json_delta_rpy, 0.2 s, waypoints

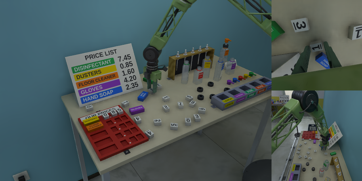R 855 -155 838, 0 0 -100, -66 75 0, 43. Base. Camera 787 985 1540, 12 -84 -52, -99 -13 -2

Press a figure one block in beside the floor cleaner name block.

{"arm": {"position": {"x": 0.0, "y": 0.0, "z": -6.0}, "rotation": {"roll": 0.0, "pitch": -0.1, "yaw": 0.0}}}
